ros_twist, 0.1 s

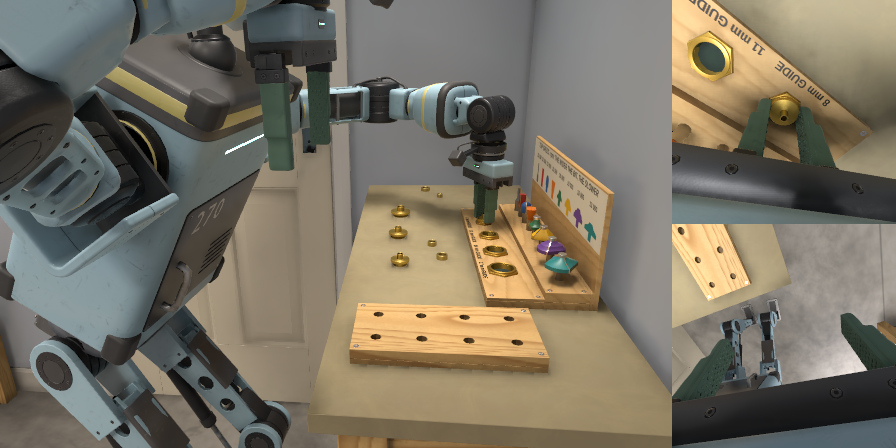R 348 -275 301, 1 -1 -100, 0 -100 1, 110. L 536 332 36, 0 0 -100, -53 85 0, 27. Base. Camera 509 -751 396, -25 91 -33, 97 25 -4

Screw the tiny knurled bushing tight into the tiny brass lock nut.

right_twist: {linear: {x: 0.000, y: 0.000, z: 0.000}, angular: {x: 0.00, y: 0.00, z: 0.00}}
right_gripper: {position: 0.110}
left_twist: {linear: {x: -0.005, y: 0.008, z: -0.003}, angular: {x: 0.01, y: 0.01, z: -0.07}}
left_gripper: {position: 0.037}
cmd_vel: {linear: {x: 0.000, y: 0.000}, angular: {z: 0.00}}
